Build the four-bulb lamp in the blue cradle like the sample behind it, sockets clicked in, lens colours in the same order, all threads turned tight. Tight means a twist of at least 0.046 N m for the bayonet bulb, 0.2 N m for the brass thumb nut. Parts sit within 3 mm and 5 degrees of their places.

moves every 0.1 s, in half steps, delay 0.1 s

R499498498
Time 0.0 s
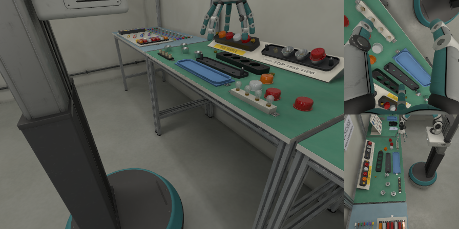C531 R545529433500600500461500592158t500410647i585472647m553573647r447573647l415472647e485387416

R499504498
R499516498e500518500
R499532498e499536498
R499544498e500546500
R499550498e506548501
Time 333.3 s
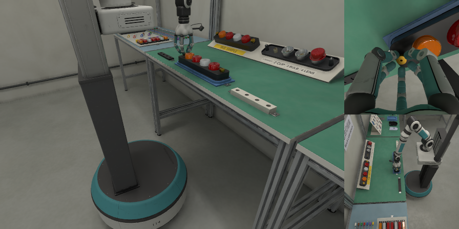C531 R513570542499600500420500439028t500478647i520493647m513518647r487518647l479494647e487414513

R500506497500518500500t500502500i499500500m499499500r501499500l501500500
R499512496500538500500t500505500i496501500m497496500r503496500l504501500
R499510496502566499500t500506500i495502500r503495500l505501500
R499502498502590499500t500505500i496502500m497495500r503496500l505501500
R498502497500602500500t500504498i498504498m496495497r503493496l505501497
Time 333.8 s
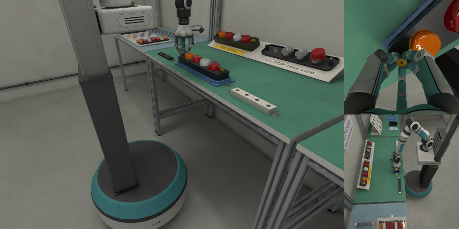C531 R514572542500600500404500473022t500482648i515492646m512515648r489517648l482494647e488415514

R498504497500604500500t500508495i492507494m491489492r507487492l511504493
R498504497501606502500t500512492i488509491m488486488r509483488l515505490
R498502497501606502500i486509490l515506490
R498502497500604500500r509484489l514506491
R498502497500604500500t500508495i490507494m492489493r507487492l510505494
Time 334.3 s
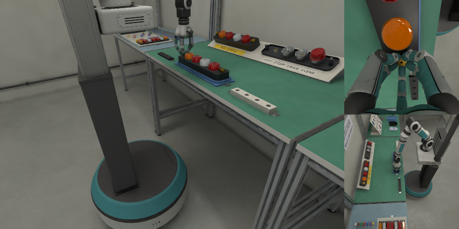C531 R513572542500600500424500566018t500484646i514493645m510514646r490515646l485495645e487415514

R498504497500604500500t500504498i497505498m496495497r503492496l504503498
R498504497500604500500
R500504497500606500500
R500504497500606500500
R499504496500604500500t500504498i497504498m496494497r503493496l503503498
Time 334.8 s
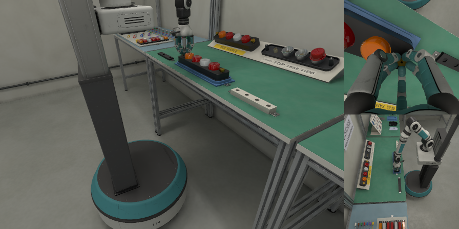C531 R513572542500600500523500597018t500483646i515493645m510514646r490515646l484494645e487415514

R500504497500604500500
R500504497500604500500
R499504496500604500500
R499504496502604499500i496504498
R499504496502606499500l503502499
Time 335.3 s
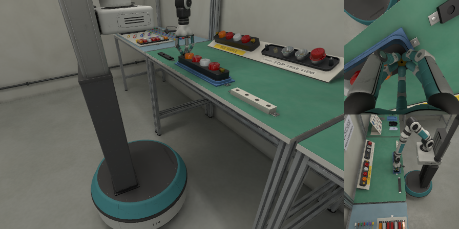C531 R513572542500600500594500534018t500483646i515493645m510514646r490515646l484495645e487415514

R499504496501606502500
R499504496501604502500
R499504496500604500500
R499504496500604500500
R498506497500604500500i496505498m496495497r500494498
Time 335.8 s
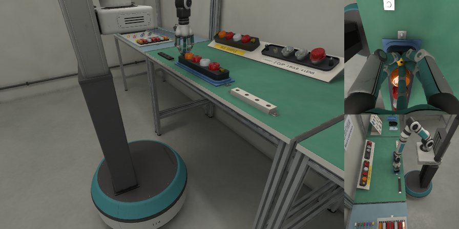C531 R513572542500600500580500440017t500483646i515493645m510513646r492514645l484495646e487415514

R499506496500606500500
R499504496500606500500
R499504496500604500500
R499506496500604500500
R498506497500604500500
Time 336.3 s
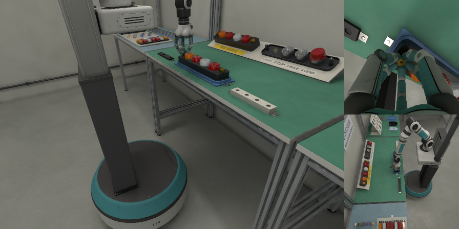C531 R514572542500600500504500400018t500483646i515493645m510513646r490514646l484495646e487415514

R496506495500604500500
R496506495501578502500
R498506497501536502500
hold
hold
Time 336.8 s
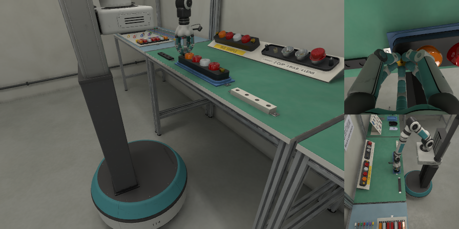C531 R514572542500600500443500418018t500483646i515493645m510514646r490514646l484495646e488415514

R498502497t500503498i497503498m498497498r502496498l503502498
R498500497500496500500t500501500i499501500m499499500r500499500l501501500
R498496497500484500500t500499500i501500500m500501500r500501500l499500500
R498492497500464500500r499501500
R498492497500436500500t500499500i501500500m501500500l499500500
R498496497502412499500t500498500i502499500m502501500r499502500l498499500
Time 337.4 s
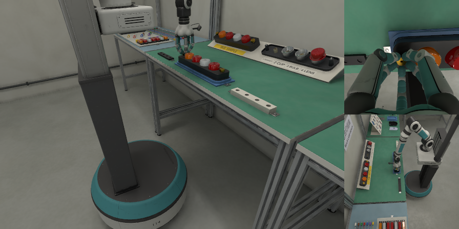C531 R513571542500600500461500408020t500482646i515493645m510514646r490515646l483495646e487414513

R498498497502400499500t500497500i504500500m502502500r498502500l497499500
R500498497500396500500i504500501m502503501r498502501l497499501
R500498497500394500500t500498501
R500498497500394500500i502500501
R499498498500394500500
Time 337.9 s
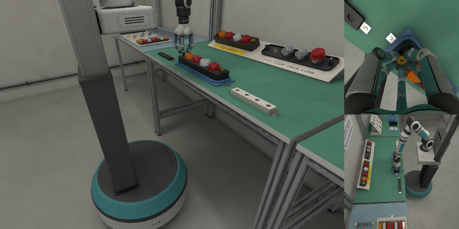C531 R513571542500600500553500415026t500479646i520493646m512517647r487517647l480493647e487414513

R499498498500394500500
R499498498500396500500
R500500497500396500500
R500500497500396500500
R499498498500398500500
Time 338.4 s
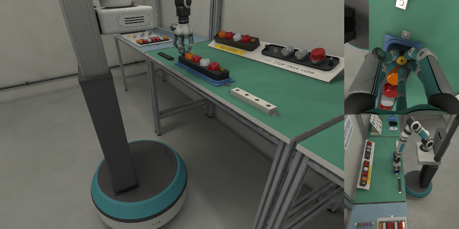C531 R513571542500600500600500500027t500479647i520493646m513517647r487517647l480493647e487414513

R499498498500400500500
R498498497500400500500
R499498496500400500500
R500498497500400500500
R500500497500398500500
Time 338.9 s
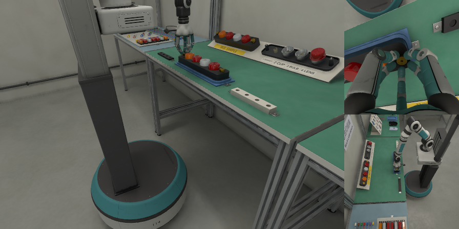C531 R513571541500600500557500582027t500479647i520493646m513517647r487517647l480493647e487414513

R499500498500398500500
R499498498500400500500
R499498498500400500500
R499498498500400500500
R499498498500400500500
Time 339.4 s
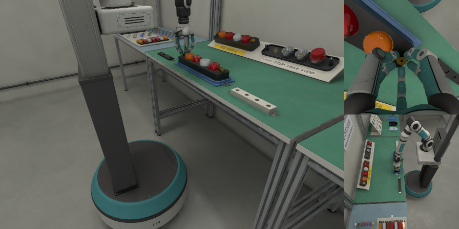C531 R513571542500600500465500594027t500479647i520493646m513517647r487517647l480493647e487414513

R499498498500400500500
R499498496500400500500
R499498496500400500500
R499498498500400500500
R499498498500408500500
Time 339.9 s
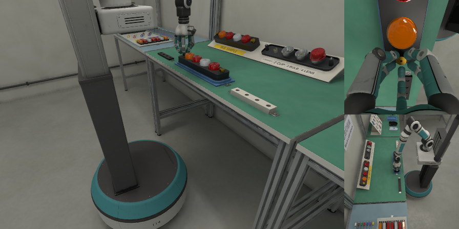C531 R513571541500600500406500535027t500479647i520493646m513517647r487517647l480493647e487414513

R499500498500446500500
hold
R500498497502498499500
R499498496
hold
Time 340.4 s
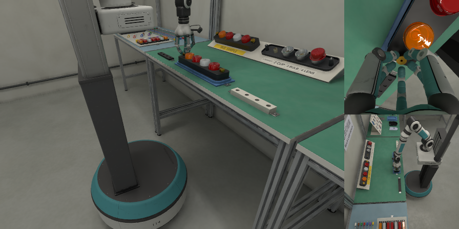C531 R513571542500600500400500492027t500479647i520494646m513517647r487517647l480493647e487414513

R499500498500502500500t500502500i500500501m499499500r501499500l501501500
R499506498500516500500t500506500i496501501m497496500r503496500l505502500
R498512497500534500500
R498510497500560500500t500503500i498501500l503501500
R498506497501586502500t500504497i496502497m496495496r503495496l506501496
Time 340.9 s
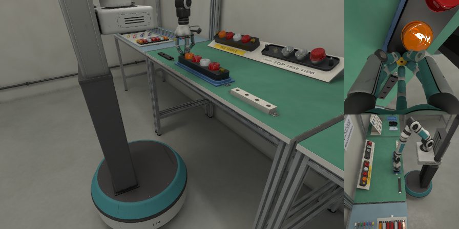C531 R513572542501600500400501505020t500482647i516494647m511515647r489515647l482495647e487414514

R498506497501598502500t500505496i493503495m495494495r504494495l507501495
R498506497500602500500i493503496l507501496
R498506497500602500500i494503497m496495497r503495497l506501497
R498504497500602500500
R498504497500602500500
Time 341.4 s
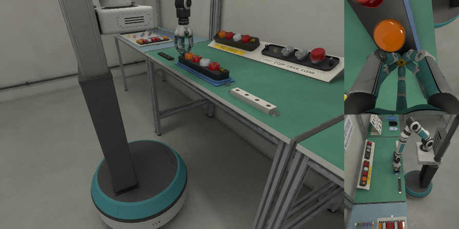C531 R513572542500600500449500586019t500483646i516494645m510514646r490514645l483495646e487415514

R498504497501602502500
R498504497501602502500
R498504497500602500500
R498504497500602500500m497494496
R499504496500602500500
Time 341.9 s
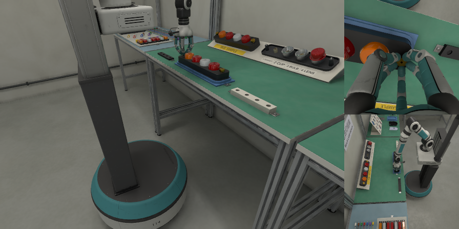C531 R513572542500600500542500591019t500483646i516494645m510514646r490514646l483495646e487415514

R499506496500602500500
R498506497500602500500i494504497m496496498l505496499
R498506497501602502500
R498506497503602500500
R498506497502602499500
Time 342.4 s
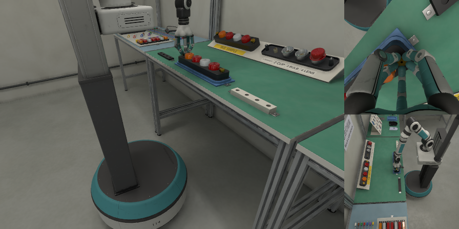C531 R513572542500600499596500527018t500483646i516494646m511513645r491514645l484496645e487415514

R498506497500602500500i494506497r501494498l505497498
R499506496500604500500
R499506496500606500500i496507497m493499498r499493498l507495497
R498508497501606502500m492500498r496493499
R498508494501606502500
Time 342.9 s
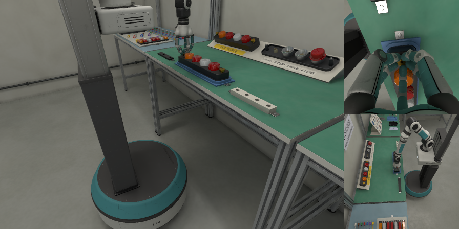C531 R513572542501600500577499436016t500484645i514494645m512511645r494515645l484494645e487415514

R496508495500604500500
R496510495500602500500i499505499m495500499r497492498l506501498
R496510495500602500500i497501499m497497498r501495498l504504498
R496512495500604500500l505504498
R498512497501602502500t500502500i495502498m496497498r502494498l506502498
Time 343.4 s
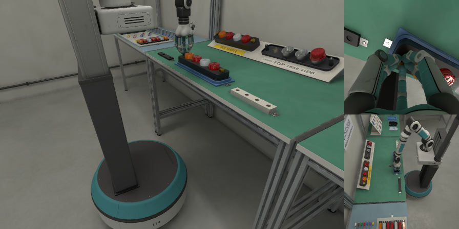C531 R513571542501600500481500402012t500487643i513494644m510510644r493514645l485496644e487414514

R498512497500572503500t500502500i495504497m493496497r501492497l507501497
R498512497498532501500t500503499i494505496m491496496r501491496l509499496
Rt500503498i492506495m490496495r501490495l510499495
Rt500504497m489495494r502489494l511499494
Rt500505498i490507494m491493494r504489494l512500494
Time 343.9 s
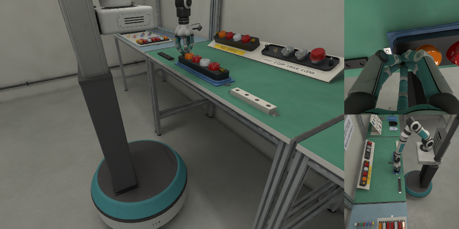C531 R513571542500600500443500418013t500488643i512492644m513508644r496515644l484499644e487414514

R498508497t500503498i493506495m492495495r502491495l510500495
R498502497t500497501i500503499m497501499r498497499l503497499
R498498497500490500500t500492503i506501502m501506502r494503502l496495502
R498494497500472500500t500490503i508501502m502508502r493504502l495495502
R499494496500444500500t500492503i508500503m501508503r493504503l494495503
R500496497501416502500t500497501i504500501m500505501l497498501
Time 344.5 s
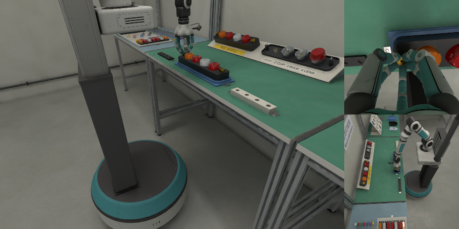C531 R513571542500600500451500413021t500481646i517494645m513513645r491516645l483495646e487414513

R499498498501402502500
R499500498500398500500r499500500
R499500498500398500500
R500498497500398500500
R499498496500398500500
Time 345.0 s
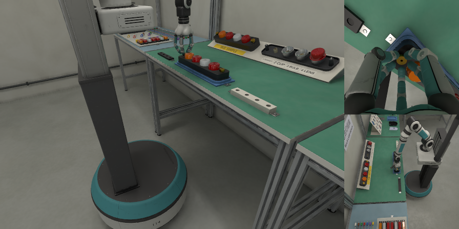C531 R513571542500600500538500407028t500478647i521494646m513518646r487518647l480493647e487414513

R498498497500398500500
R499498498501398502500
R500500497501398502500
R500500497500398500500
R499498498500398500500
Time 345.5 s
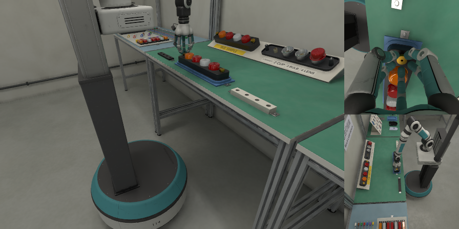C531 R513571541500600500599500489028t500478647i521494646m513518646r487517647l480493647e487414513

R499498498500398500500
R500498497500398500500
R499498498500398500500
R499498498501398502500
R498500497501398502500
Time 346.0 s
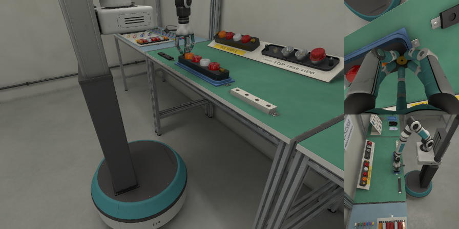C531 R513571542500600499565500576028t500478647i521494646m513518646r487517647l480493646e487414513

R500500497500398500500
R500498497502398499500
R499498498502398499500
R498498497500398500500
R499498498500398500500
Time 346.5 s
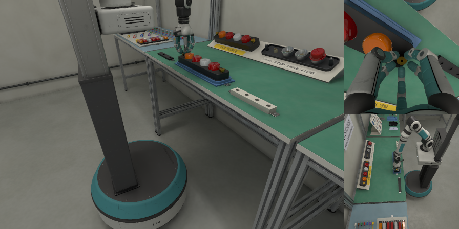C531 R513571542500600500473500596028t500478647i521494646m513518646r487517647l480493646e487414513

R500498497500398500500
R500500497500400500500
R499504498500430500500
R499508498500470500500
R498510497
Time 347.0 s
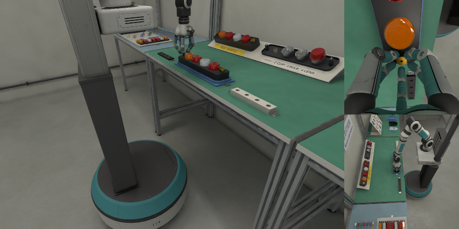C531 R513571542500600500412500547028t500478647i521494646m513518646r487517647l480493646e487415514

R498508497
R499504498
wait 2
Rt500501500r501500500
Rt500504500i496501500m498497500r503497500l503501500
Rt500505500m497496500r503496500l504502500
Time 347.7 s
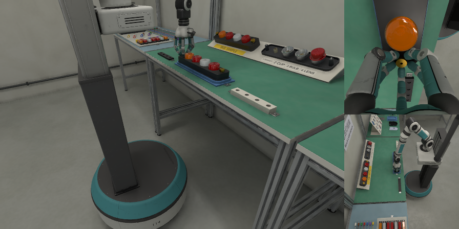C531 R513573542500600500412500547027t500479647i521494646m513518646r487517647l480493646e488416515

Rt500505500i495501500r503496500l504502500
Rt500500499i498500500m497496500r500499500l500501500
Rt500506497i492502496m495493496r505493496l508502496
Rt500513492i483505489m490486489r511485489l517505489
R500500497t500519489i476508484m485480483r516479483l525508483
Rm486481484
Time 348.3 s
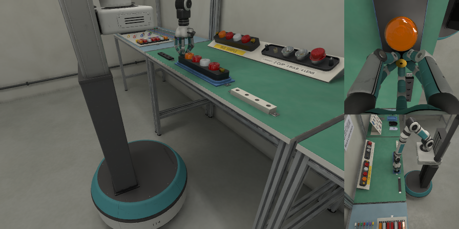C531 R513573542500600500412500547019t500482647i517494646m510514646r490514647l482494646e488416515

R500498497502522499500i478508485l524506485
R500496497502550499500m488480485r514480484
R498496497500564500500
R498498497500566500500i479511485m485482485r511478484l524503485
R499498498500548500500
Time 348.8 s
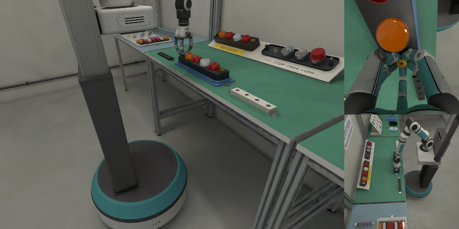C531 R513573542500600500435500576018t500483646i515491646m513511646r494516645l483497645e488416515

Ri480516485m480485485r506476485l524499486
Ri481517485m479487485r504475485l524497486
Rr504474485l525495485
R500496497501502502500
R500496497501514502500i480515485m479488486r503474485l526495485
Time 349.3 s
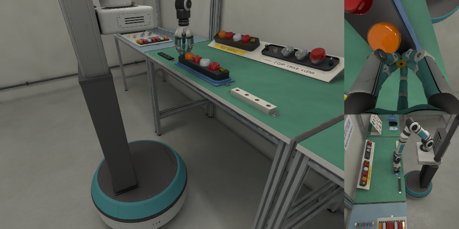C531 R513574542500600499446501584018t500483646i515493645m513510645r495516645l483498646e488416515

R498498497502528499500
R498498497502526499500i481514485m479488486r503473485
hold
hold
R500496497501518502500i481510487m481488487r504473484l527500484
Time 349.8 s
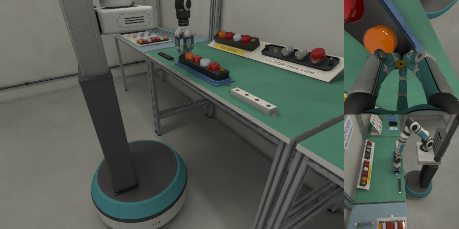C531 R513573542500600500459500591018t500483646i515496645m511511645r493516646l482494646e488416515

R500496497501530502500
R500498497500522500500
Ri482510487m481489486r503472483
hold
Rt501518489i482509487m481490487
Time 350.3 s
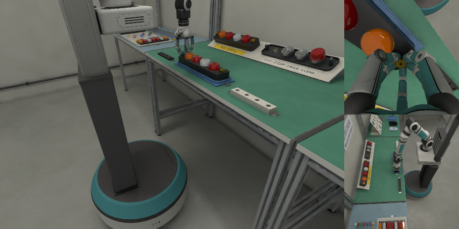C531 R513573542500600500471500596018t500483646i515497645m510512645r492516646l482494646e488416515

R500496497500506500500t501520488i479510485m479487485r505469480l532503479
R500496497500516500500t501522486i477511483m478485483r507467477l534504476
R500498497500528500500t501523485i476511482r507466476l535504474
R500498497500534500500t501523485r507466477l533503477
R500496497500532500500t501523485i477510483r506466477
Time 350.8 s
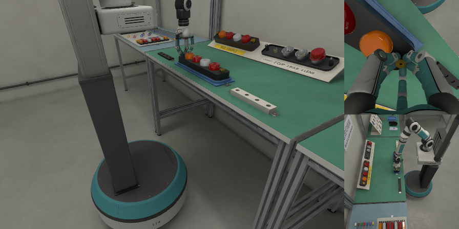C531 R513574542500600500484500599017t500483646i515497645m510512645r492515646l482494646e488416515

R500496497500520500500t501523485
hold
hold
Rt501518489i482508488m486486488r507472482l526504484
R500494497t500506497i494503497m494496497r503491496l510501496
R500488497t500499500i501500500m500501500r499500500l500499500
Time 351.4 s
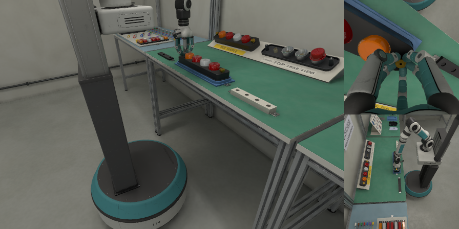C531 R513573542500600499495501600018t500482646i515496645m511512645r493516646l482494646e488416515

R500480497r499500500l500499500
R500470497t500500499m499501499l500499499
R498458497t500500499i500500499r499500499l500499499
R494442495t500495500i505498500m503505500r496503500l496499500
R489428493t500491501i509496501m505508501r493506500l492498500
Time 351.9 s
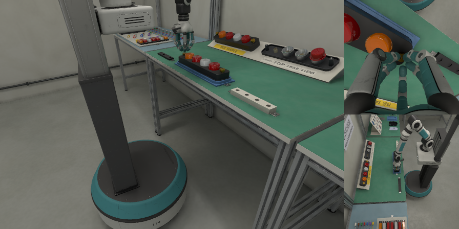C531 R513564541500600500496500600022t500480646i517495645m511514645r491517646l480493646e483409509

R472430484t500489501i512495502m507511502r491508501l490497501
R456444476t500489500i513495501m507511501r491509500l489496500
R453462476t500489500i512496501m507511501r492509500l488496500
R460478478t500489500i512496500m507510500r493510500l488496500
R477490487t500491500i510497500m506509500r494508500l491497500
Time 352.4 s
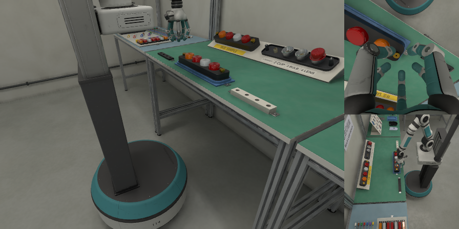C531 R504551537501600500496500600054t500464646i533489647m520528646r480528646l466489646e472400499

Ri506498500
Rm502503500
R500500497l499500500
hold
hold
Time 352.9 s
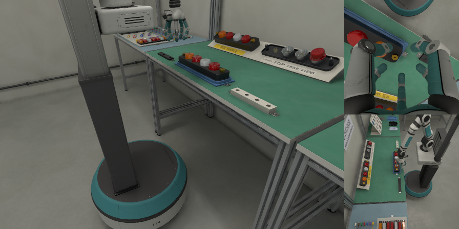C531 R502550536500600499496501600069t500457646i540487647m525535646r475535646l459487646e469399498

hold
hold
hold
hold
hold
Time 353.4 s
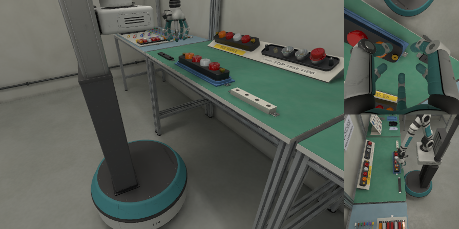C531 R502550536500600499496501600069t500457646i540487647m525535646r475535646l459487646e470399498

hold
hold
hold
hold
hold
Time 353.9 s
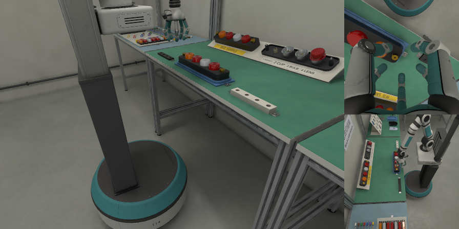C531 R502550536500600499496501600069t500457646i540487647m525535646r475535646l459487646e470399498

done
